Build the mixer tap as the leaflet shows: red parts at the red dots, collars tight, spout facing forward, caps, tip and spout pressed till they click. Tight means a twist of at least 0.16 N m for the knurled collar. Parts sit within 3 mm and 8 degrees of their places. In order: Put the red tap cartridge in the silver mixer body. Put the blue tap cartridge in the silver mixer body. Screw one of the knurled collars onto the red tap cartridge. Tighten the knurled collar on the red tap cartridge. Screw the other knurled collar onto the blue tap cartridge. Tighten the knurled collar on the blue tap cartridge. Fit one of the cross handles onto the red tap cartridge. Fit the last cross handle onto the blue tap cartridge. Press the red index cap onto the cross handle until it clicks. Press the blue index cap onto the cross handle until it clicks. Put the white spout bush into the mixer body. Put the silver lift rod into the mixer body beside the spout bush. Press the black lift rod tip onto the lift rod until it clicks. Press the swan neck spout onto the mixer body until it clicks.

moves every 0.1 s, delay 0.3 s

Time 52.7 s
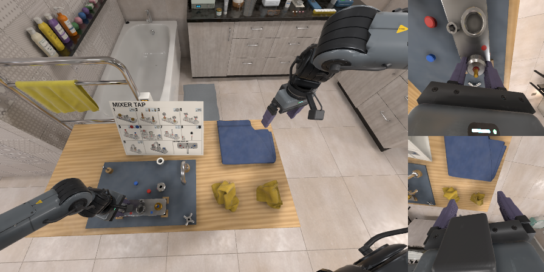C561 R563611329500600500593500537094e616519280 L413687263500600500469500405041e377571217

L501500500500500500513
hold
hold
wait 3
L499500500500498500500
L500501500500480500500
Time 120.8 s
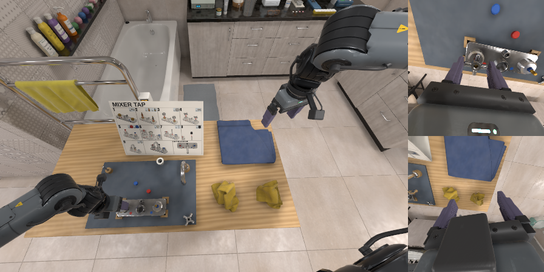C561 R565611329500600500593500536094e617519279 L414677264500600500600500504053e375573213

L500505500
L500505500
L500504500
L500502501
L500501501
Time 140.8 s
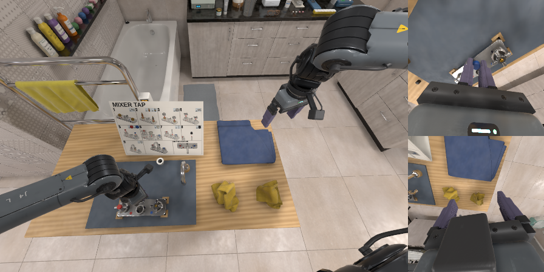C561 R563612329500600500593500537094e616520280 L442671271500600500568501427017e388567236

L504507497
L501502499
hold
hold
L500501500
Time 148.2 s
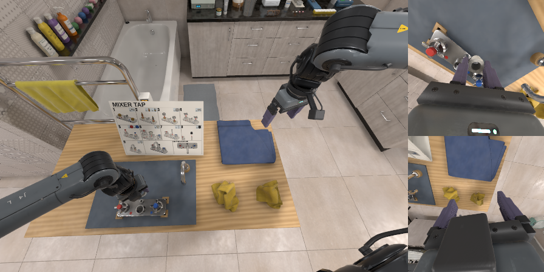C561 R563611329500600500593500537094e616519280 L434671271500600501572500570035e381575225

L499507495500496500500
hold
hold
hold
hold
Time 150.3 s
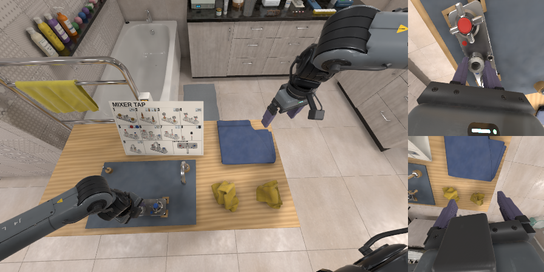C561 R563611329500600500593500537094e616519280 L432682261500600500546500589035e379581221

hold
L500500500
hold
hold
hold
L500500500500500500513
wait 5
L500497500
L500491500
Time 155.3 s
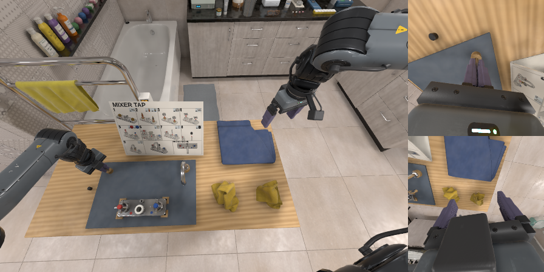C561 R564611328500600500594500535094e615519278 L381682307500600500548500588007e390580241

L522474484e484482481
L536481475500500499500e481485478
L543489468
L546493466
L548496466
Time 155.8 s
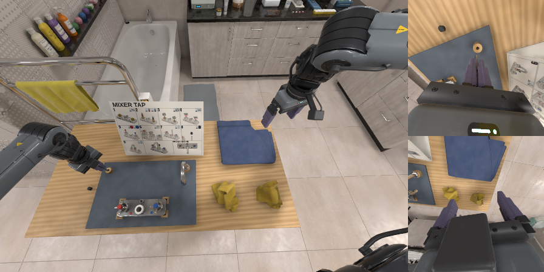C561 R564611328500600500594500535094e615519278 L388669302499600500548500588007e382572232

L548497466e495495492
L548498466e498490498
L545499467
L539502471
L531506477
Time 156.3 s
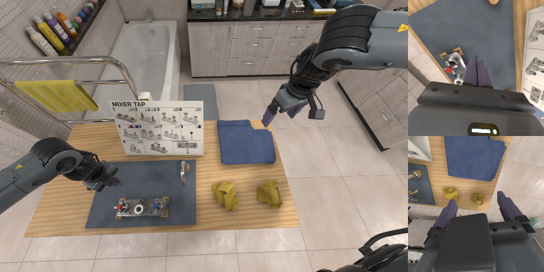C561 R565611329500600500593500536094e617518279 L415665283500600501547500588007e380569225

L520509486
L510510493
L503507498
hold
hold
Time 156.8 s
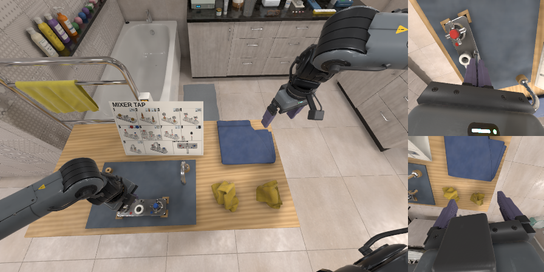C561 R563612329500600500593500537094e616519280 L431668269500600500546500589007e380572225

hold
L500501501
L500503501
L500505500
L500505500
L500505500
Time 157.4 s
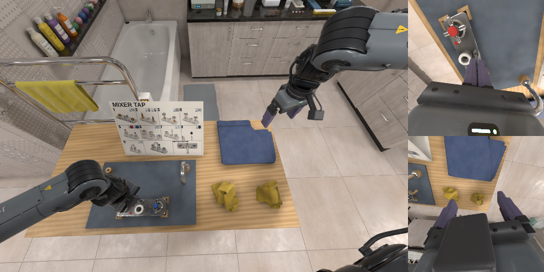C561 R563612329500600500593500537094e616519280 L431670269500600500546500589007e381573225

L500505500
L500505500
L500505500
L500505500
L500505500
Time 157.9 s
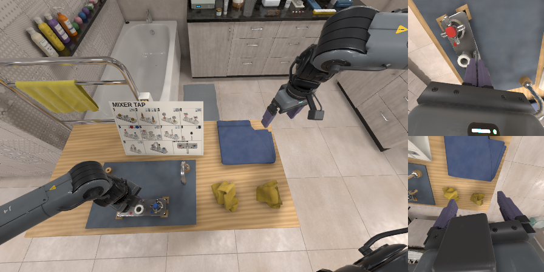C561 R563612329500600500593500537094e616519280 L431673269500600500546500589007e381575225

L500505500
L500505500
L500504500
L500504500
L500505500
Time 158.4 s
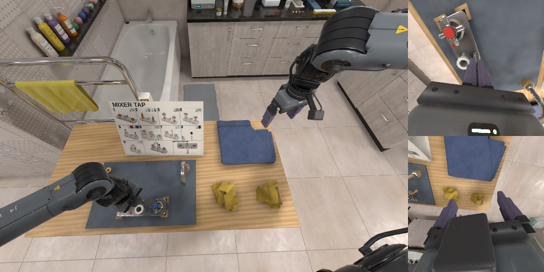C561 R564611328500600500594500535094e615519278 L431676271500600500547500588007e380576228

L500505500
L500503500
hold
hold
L500502500500500500513
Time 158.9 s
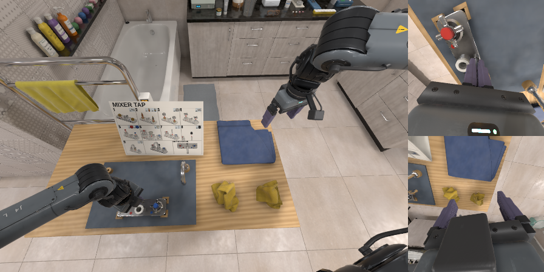C561 R563612329500600500593500537094e616519280 L431678269500600500546500589007e381577226

hold
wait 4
L500495500
L500486500e499489500
L498478501
L494474502
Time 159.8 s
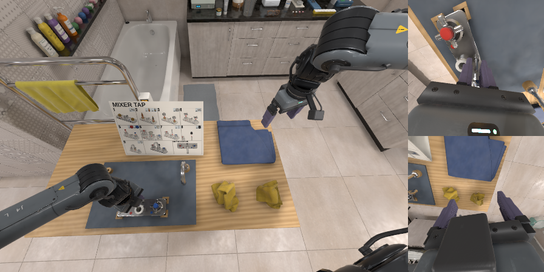C561 R564611328500600500594500535094e615519278 L431678271500600500548500588020e380577228

L483478503500498500514
L466488507500497500500
L452498510500497500500
L444505512500497500500
L441509513500496500500
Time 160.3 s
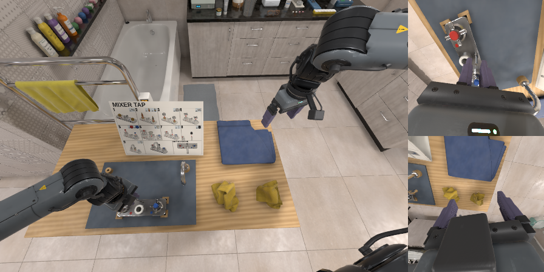C561 R564611328500600500594500535094e615519278 L425667272500600500546499589020e376570222

L440510512500496500500e495499492
L440510512500496501500
L440509513500496501500
L442512512500496500500
L443516512501496500500
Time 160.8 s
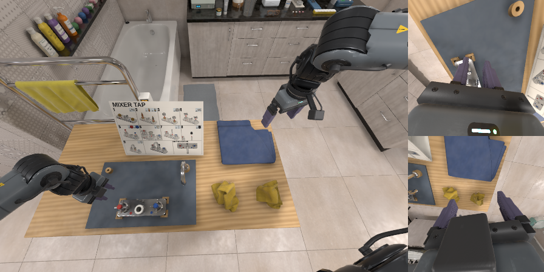C561 R564611328500600500594500535094e615519278 L393670279501600500540500592034e373570215

L452523510500497501500
L467530507500497501500
L483530505
L493523502500498501500
L499514501
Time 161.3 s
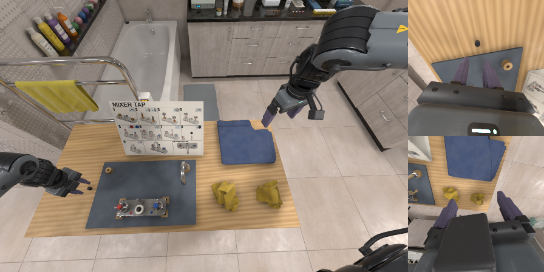C561 R563611329500600500593500537094e616519280 L364680282501600499532500595034e378577220

L500506500
hold
hold
hold
L501506501
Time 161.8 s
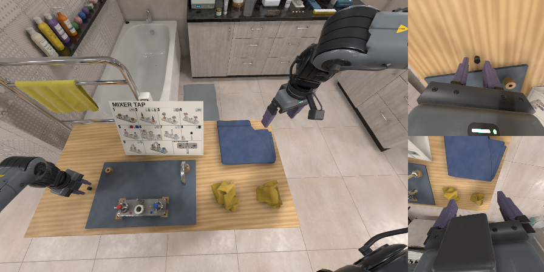C561 R563611329500600500593500537094e616519280 L361689283500600500529500596034e380581223

L502512501
L503515501
L500514500
L500511500
L500507500501500500466
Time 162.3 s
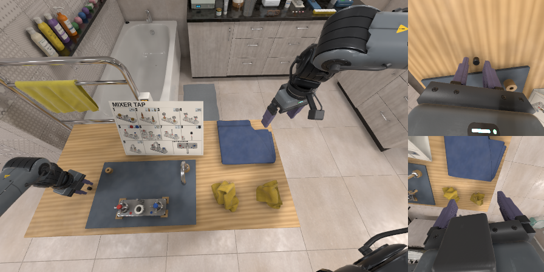C561 R564611328500600500594500535094e615519278 L361692286500600500531500595034e380583226

L500503500
L499501500500500500500
L500500500
hold
hold
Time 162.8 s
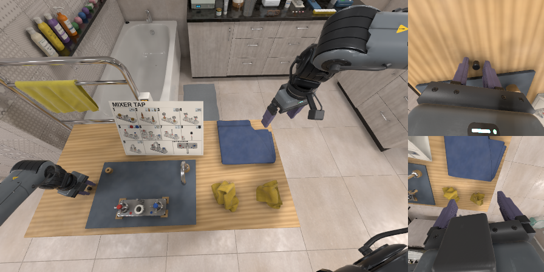C561 R563611329500600500593500537094e616519280 L362696284500600500529500596029e382586225

L500499500
L500492500
L501483500
L503469500500503500500e491479493
L510460498500507500500e489471486
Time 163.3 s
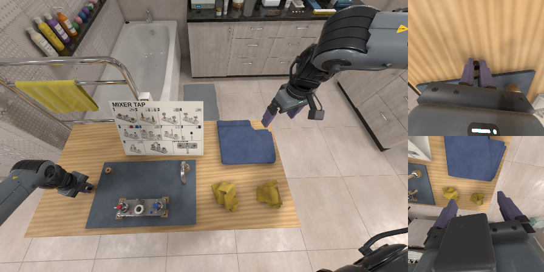C561 R564611328500600500594500535094e615519278 L361695286500600500531500595015e380584226

L523459495500512500500
L537466491499518499500
L547475489499521499500
L553483489499522500500
L556488488500522500500
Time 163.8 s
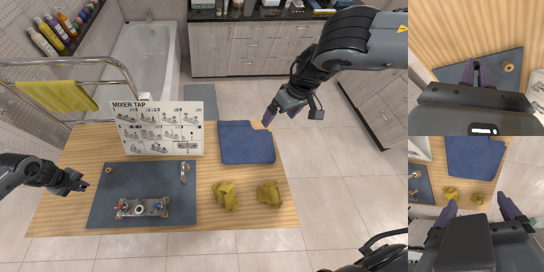C561 R564611328500600500594500535094e615519278 L371675284500600501548500588015e375572218

L556489488500522499500
L555489487499522499500e502491506
L555489489499522500500
L555489489500522500500
L553491488500522499500
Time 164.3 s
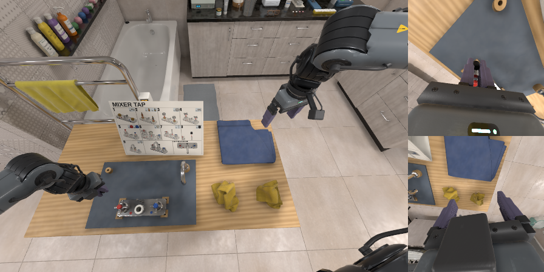C561 R563611329500600500593500537094e616519280 L402668275500600500579500561015e376567214

L546495489500520499500
L537500492499517500500
L523506495499511500500
L511509498500505500500
L504506499
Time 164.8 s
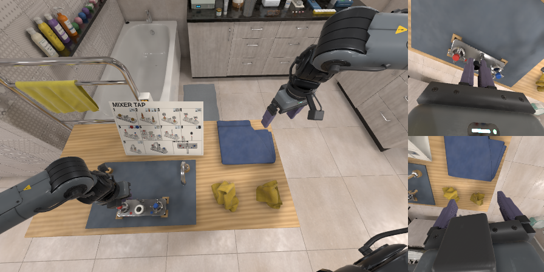C561 R564611328500600500594500535094e615519278 L428664271500600500597500525015e378566226

Le500497501
L500500500
hold
L500501500
L499503500
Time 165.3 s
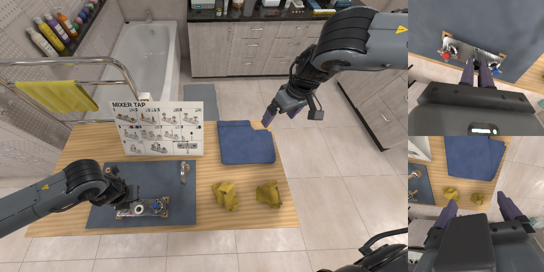C561 R563612329500600500593500537094e616519280 L432667269500600500597500522015e381567226

L499504500
L499505500
L500506500
L501506500
L500505500
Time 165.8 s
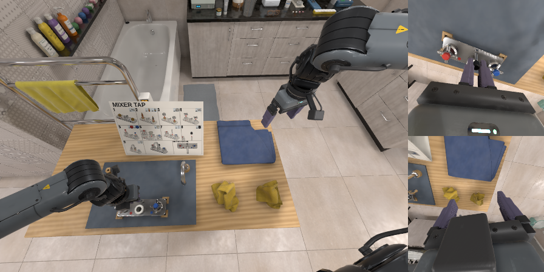C561 R563612329500600500593500537094e616519280 L431669269500600500597500522015e381568226

L500505500
L500505500
L500505501
L500506500
L500507499
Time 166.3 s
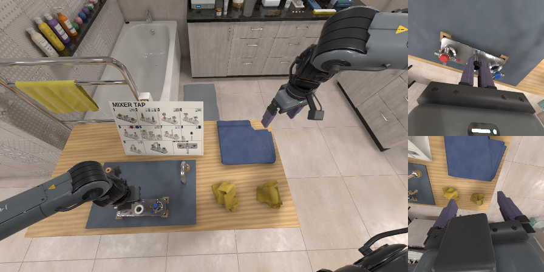C561 R563612329500600500593500537094e616519280 L431671269500600500597500522015e382569227

L500509499
L500510499
L500510499
L500500499
hold
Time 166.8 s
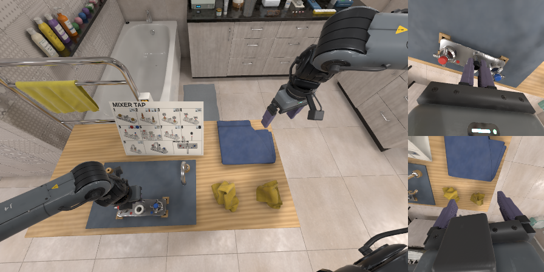C561 R564611328500600500594500535094e615519278 L431673271500600500598500521015e381570229

hold
hold
R500500500
hold
L500501499500500500513
hold
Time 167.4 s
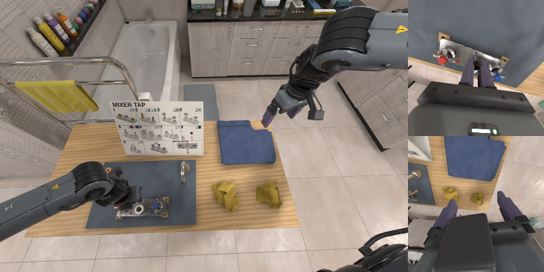C561 R564611328500600500594500535094e615519278 L431673271500600500598500521015e380570229

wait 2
L500498501
L500492500
L500483501
L503473503500501500500
L510465508500501500520
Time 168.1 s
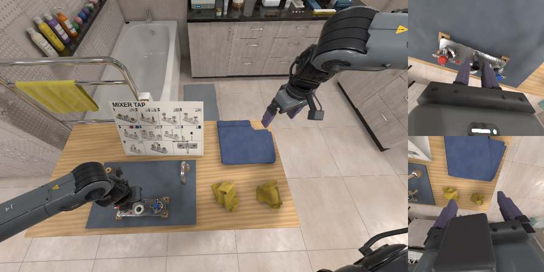C561 R563612329500600500593500537094e616519280 L431673269500600500597500522028e382570227

L522467518500502499500e514475519
L533474527499504500500e528472535
L540482533499504500500e536481541
L543488534500504500500e537489538
L544491535500504500500e543486537
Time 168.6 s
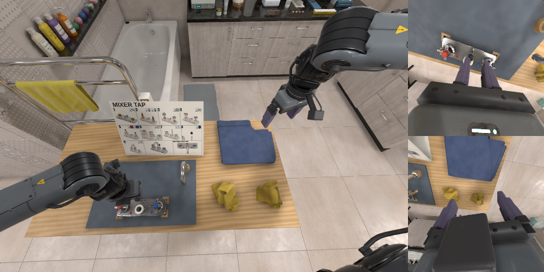C561 R563612329500600500593500537094e616519280 L438657275500600501598499520038e388559235

L544492536500505500500e546486534
L544492536500505500500e544493529
L542494533500504500500e543499525
L536498528501504500500e539501520
L528503522501503500500
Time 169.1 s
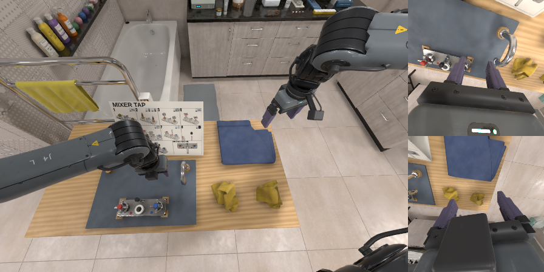C561 R563612329500600500593500537094e616519280 L462651295500600500599500511048e411553255

L516509514500502500500
L507511506
hold
L500502500
hold
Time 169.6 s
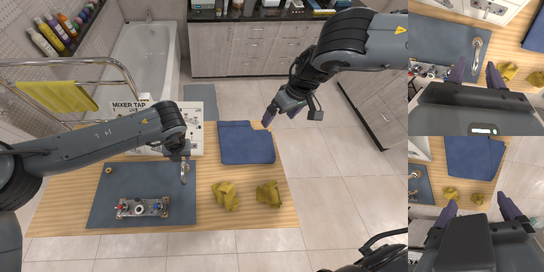C561 R564611328500600500594500535094e615519278 L476652308500600499600500504048e426555264

hold
L500507502502500500500
L500515503504500500500
L500523501503500500500
L499528501
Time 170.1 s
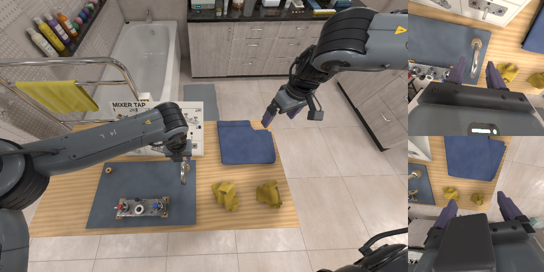C561 R563612329500600500593500537094e616519280 L477654308500600500600500505048e426556263

L500530501
L500528501
L500523501
L500518501
L500513501
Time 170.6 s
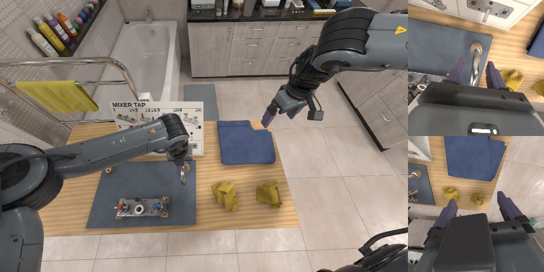C561 R563612329500600500593500537094e616519280 L477668309500600503600500506048e427565264

L500507500500500500460
L500503500500500500460
L500501500500500500460
hold
L500500500500500500460
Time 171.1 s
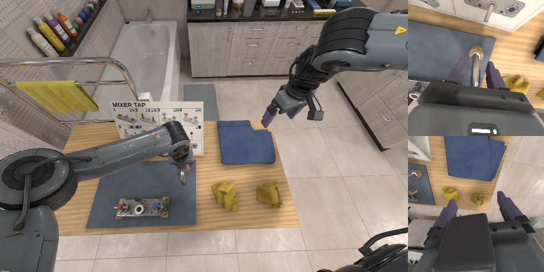C561 R563612329500600500593500537094e616519280 L477676309500600503600500505048e429570264

L500500500500500500472
hold
hold
L500499500
L500492500
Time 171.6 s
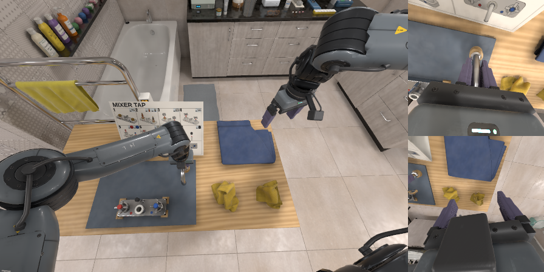C561 R564611328500600500594500535094e615519278 L477675309500600503600500504021e428569266

L500481500
L500462500499500500500
L498452499497500499500e495468496
L494448494
L487450487498500500500
L477462477
L468476467
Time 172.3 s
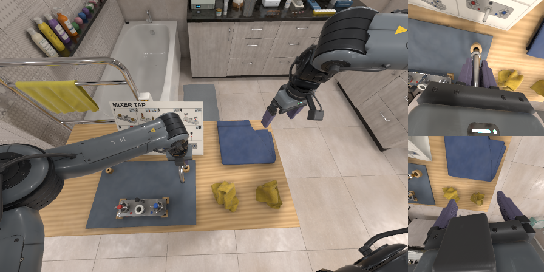C561 R564612329500600500593500537094e616520280 L476659308500600502600499505021e425557262

L462488461
L460496459
L458500457e458495465
L458500456499501500500
L459501457
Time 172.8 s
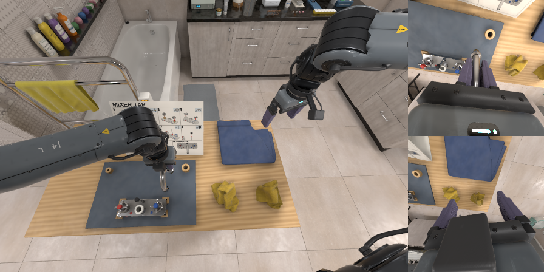C561 R563611329500600500593500537094e616519280 L461644292500600501600500505021e403548248

L460503458
L464509463
L470515470
L482524481e488512483
L492528492
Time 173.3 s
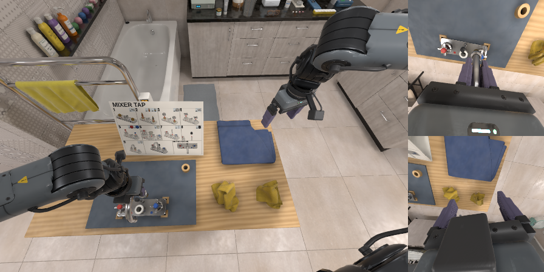C561 R563612329500600500593500537094e616519280 L438645268501600501600499505021e383550224

L498524498
L499516500
L500508500
hold
L500500500
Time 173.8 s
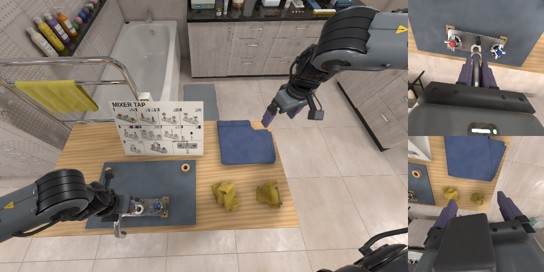C561 R564611328500600500594500535094e615519278 L431657262500600500600500503021e378556223

hold
hold
L499501500
L499504500
L500505500
L500504500
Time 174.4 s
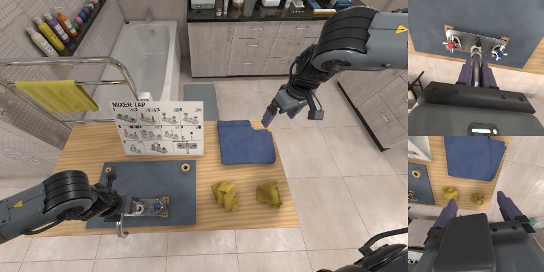C561 R563612329500600500593500537094e616519280 L432659261500600500600500505021e379557221

L500504500
L500505500
L500505500
L500504500
L500504500
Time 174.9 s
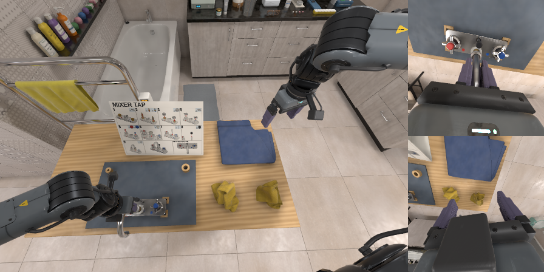C561 R563612329500600500593500537094e616519280 L431662261500600500600500505021e379559221

L500504500
L500505500
L500505500
L500504500
L500504500
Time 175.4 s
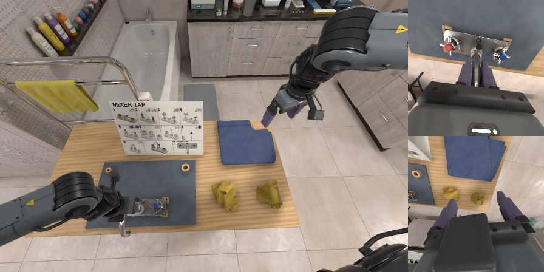C561 R563612329500600500593500537094e616519280 L432665261500600500600500505021e380561222

L500505500
L500505500
L500504500
L500504500
L500504500
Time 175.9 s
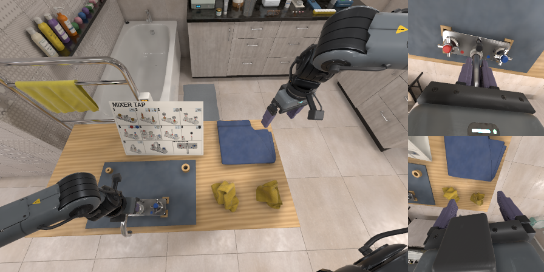C561 R563612329500600500593500537094e616519280 L432668261500600500600500505021e380563223

L500507500
L500509500
L499499499
hold
hold
